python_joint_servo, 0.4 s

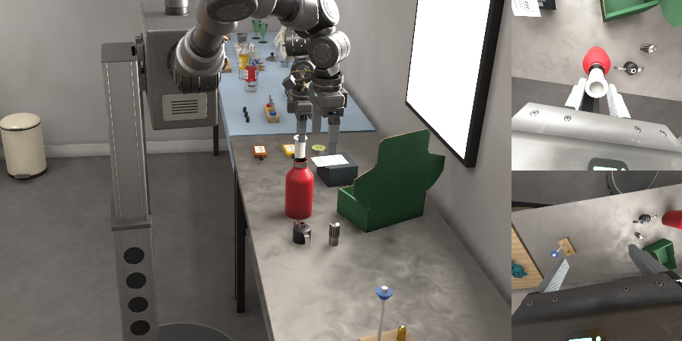R joints 0 130 1 129 -62 31 137, 331 -479 449, 0 0 -100, 0 100 0, 110. L joints 104 -8 -108 104 -67 9 13, 406 -40 271, 0 0 -100, -15 -99 0, 39. Torso joints 921. Base. Camera -110 -1783 1026, 19 88 -43, 98 -21 1
right.servo_j([-0.004, 2.277, 0.015, 2.253, -1.079, 0.533, 2.398])
right.gripper.move(0.110)
left.servo_j([1.820, -0.132, -1.881, 1.820, -1.176, 0.158, 0.229])
left.gripper.move(0.039)
torso.move(0.921)
base.move(0.000, 0.000, 0.000)

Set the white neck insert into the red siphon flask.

right.servo_j([-0.002, 2.277, 0.014, 2.254, -1.080, 0.533, 2.398])
left.servo_j([1.793, -0.138, -1.903, 1.801, -1.167, 0.134, 0.211])
left.gripper.move(0.033)
